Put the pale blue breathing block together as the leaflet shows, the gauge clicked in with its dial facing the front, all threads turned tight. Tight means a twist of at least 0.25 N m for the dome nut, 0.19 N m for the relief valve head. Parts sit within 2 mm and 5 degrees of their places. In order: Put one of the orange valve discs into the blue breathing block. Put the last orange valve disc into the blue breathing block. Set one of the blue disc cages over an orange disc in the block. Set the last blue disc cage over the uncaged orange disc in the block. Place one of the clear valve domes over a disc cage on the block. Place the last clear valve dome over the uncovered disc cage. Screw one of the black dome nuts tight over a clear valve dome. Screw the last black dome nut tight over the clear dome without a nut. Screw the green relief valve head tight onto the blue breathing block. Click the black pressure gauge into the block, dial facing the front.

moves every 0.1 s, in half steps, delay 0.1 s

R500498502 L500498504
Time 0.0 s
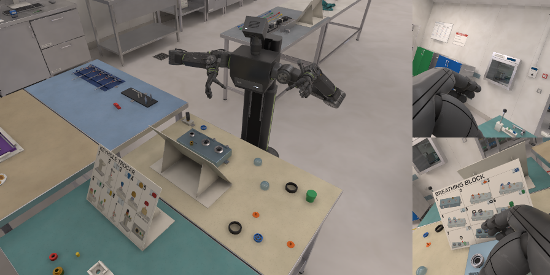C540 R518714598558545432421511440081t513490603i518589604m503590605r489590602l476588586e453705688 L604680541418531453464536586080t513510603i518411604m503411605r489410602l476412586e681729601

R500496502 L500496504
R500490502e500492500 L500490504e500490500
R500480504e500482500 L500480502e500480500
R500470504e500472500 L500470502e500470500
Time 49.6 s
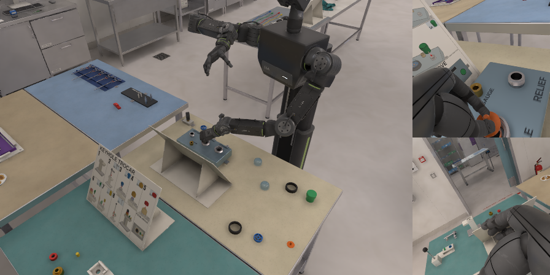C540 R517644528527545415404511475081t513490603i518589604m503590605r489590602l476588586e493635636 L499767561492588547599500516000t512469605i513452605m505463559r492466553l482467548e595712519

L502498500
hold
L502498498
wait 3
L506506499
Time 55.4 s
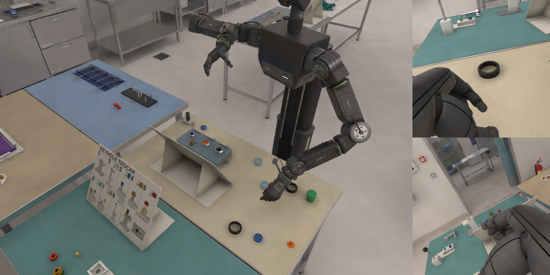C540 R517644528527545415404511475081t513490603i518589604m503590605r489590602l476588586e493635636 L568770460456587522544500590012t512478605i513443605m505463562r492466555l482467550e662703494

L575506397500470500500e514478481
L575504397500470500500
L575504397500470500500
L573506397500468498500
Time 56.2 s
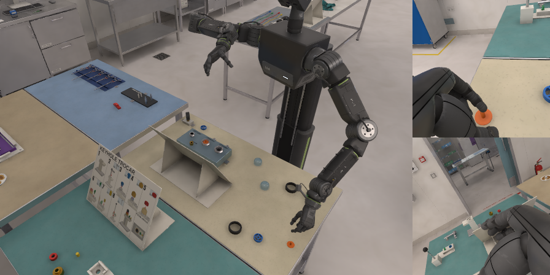C540 R517644528527545415404511475081t513490603i518589604m503590605r489590602l476588586e493635636 L593773421451587504507499600012t512478605i513443605m505463562r492466555l482467550e664697488

L520522456
L508516477
hold
L500500500
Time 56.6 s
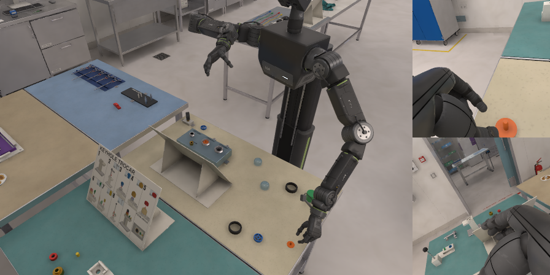C540 R517644528527546415404511475081t513490603i518589604m503590605r489590602l476588586e493635636 L597776413450587501501500600012t512478605i513443605m505463562r492466555l482467550e659697485

hold
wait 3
L498498504
L499498506
hold
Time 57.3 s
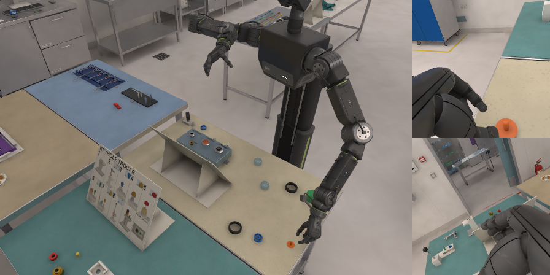C540 R517644528527545415404511475081t513490603i518589604m503590605r489590602l476588586e493635636 L597776413450587500500500600012t512478605i513443605m505463562r492466555l482467550e658698485

hold
hold
L490510501
L482522500500502500500
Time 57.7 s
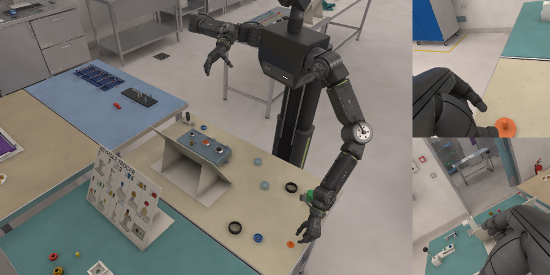C540 R517644528527545415404511475081t513490603i518589604m503590605r489590602l476588586e493635636 L596777413451587500500500600012t512478605i513443605m505463562r492466555l482467550e658698485

L476530498
L478532498
L480530500
L484526501
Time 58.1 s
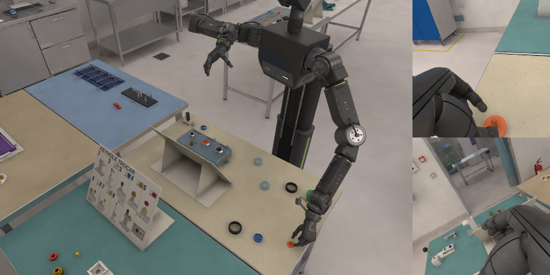C540 R517644528527546415404511475081t513490603i518589604m503590605r489590602l476588586e493635636 L592782413450587501501500600012t512478605i513443605m505463562r492466555l482467550e652700484

hold
hold
L500498502
hold
hold
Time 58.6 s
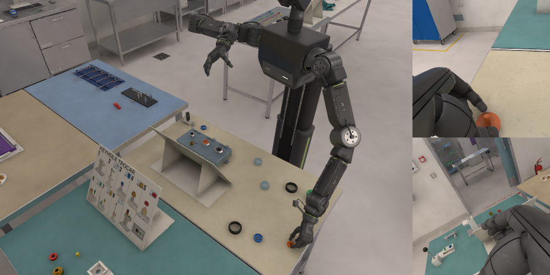C540 R517644528527545415404511475081t513490603i518589604m503590605r489590602l476588586e493635636 L591785413451587501501500600012t512478605i513443605m505463562r492466555l482467550e647702484

Lt500494500i500505500
hold
Lt500494500i500505500
Lt500495500i500506500
Lt500495500i500505500
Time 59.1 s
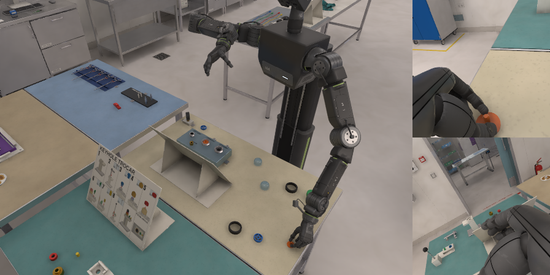C540 R517644528527545415404511475081t513490603i518589604m503590605r489590602l476588586e493635636 L591785413451587501501500600004t512472605i513448606m505463562r492466555l482467550e647702484

Lt500495500i501506500
Lt500498499
Lt501497498i501504498m500500499l500500499
Lm500500498r500500499
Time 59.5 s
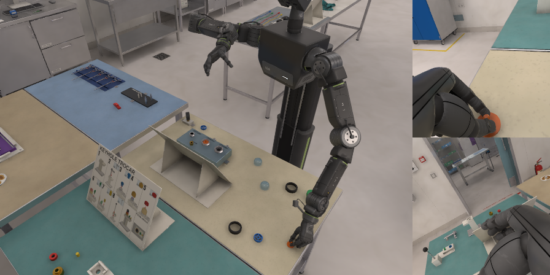C540 R517644528527545415404511475081t513490603i518589604m503590605r489590602l476588586e493635636 L591785413451587501501500600000t512469605i513452606m505463562r492466555l482467550e647702484

Lr500500498l500500498
Lt500497499
hold
hold
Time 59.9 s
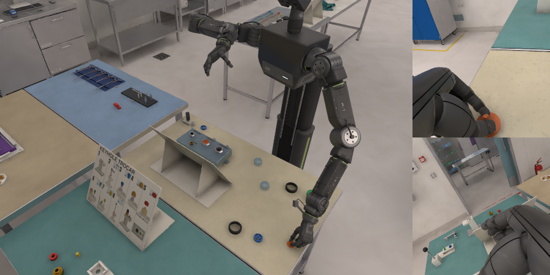C540 R517644528527545415404511475081t513490603i518589604m503590605r489590602l476588586e493635636 L591785413451587501501500600000t513470604i514453605m505463560r492466553l482467548e647702484

L495482511
L488466523500502500500
L474462551500508500500
L461468578500518500500
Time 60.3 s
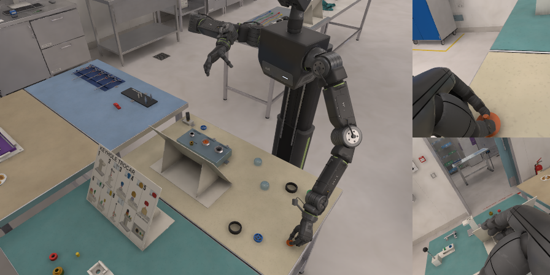C540 R517644528527545415404511475081t513490603i518589604m503590605r489590602l476588586e493635636 L590783414451587501502500600000t513470604i514453605m505463560r492466553l482467548e650702486

L449474599500526500500e536502525
L442478608500532500500
L438482612500534500500
L436484614500534502500
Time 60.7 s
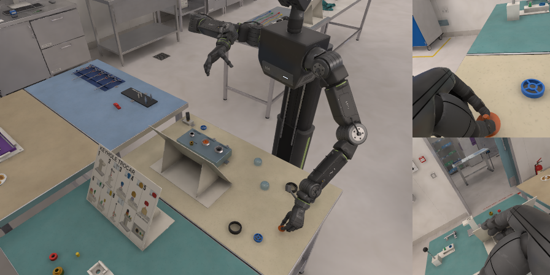C540 R517644528527545415404511475081t513490603i518589604m503590605r489590602l476588586e493635636 L582777430452587507515500599000t513470604i514453605m505463560r492466553l482467548e657703491

L436484616502532502500
L438484616502532502500
L438484614502532500500
L438484614502532502500e493508507
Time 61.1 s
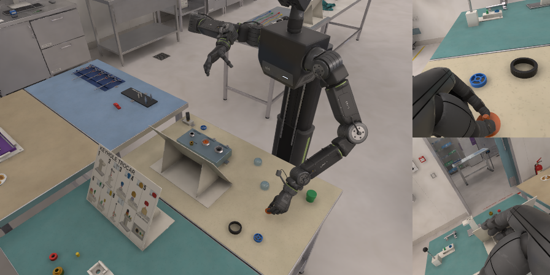C540 R517644528527545415404511475081t513490603i518589604m503590605r489590602l476588586e493635636 L570775450454587517534500594000t513470604i514453605m505463560r492466553l482467548e659704495

L436484614500530502500e486510505
L438484614500530502500e482512506
L438482614500530500500e476514506
L438482614502532500500e470516507
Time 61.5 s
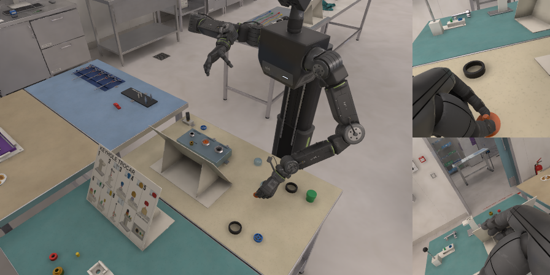C540 R517644528527545415404511475081t513490603i518589604m503590605r489590602l476588586e493635636 L559772471458587525551500586000t513470604i514453605m505463560r492466553l482467548e658706497

L438482612502532500500e464518505
L438484612502530500500e460518506
L438482612500530502500
L438482612500530502500
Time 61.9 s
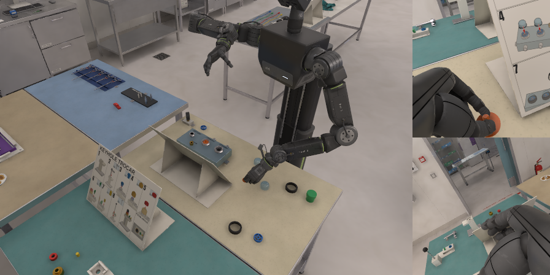C540 R517644528527545415404511475081t513490603i518589604m503590605r489590602l476588586e493635636 L548769491464587532566500575000t513470604i514453605m505463560r492466553l482467548e652710499

L438482612502530500500
L438482612502530500500
L440484612502532500500
L440484612500532500500
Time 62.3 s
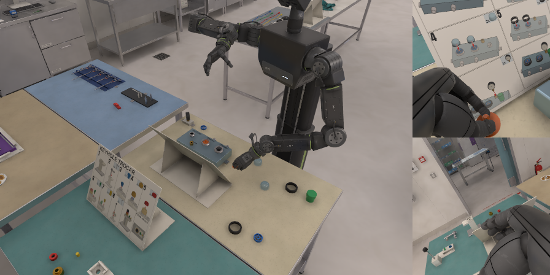C540 R517644528527545415404511475081t513490603i518589604m503590605r489590602l476588586e493635636 L537766512470587539579500562000t513470604i514453605m505463560r492466553l482467548e642714502

L438484610500534500500
L438486610500534500500
L443492604502532502500e419504513
L450502593502526502500e425502517
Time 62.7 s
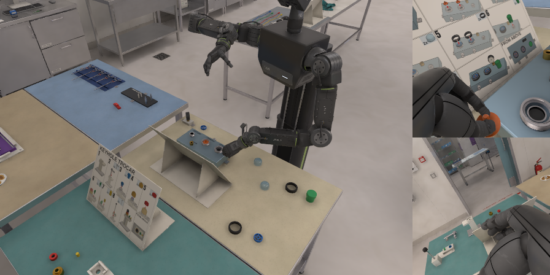C540 R517644528527545415404511475081t513490603i518589604m503590605r489590602l476588586e493635636 L526764532479587544590500544000t513470604i514453605m505463560r492466553l482467548e629716506

L464512568500516500500
L478518544
L492516521
hold
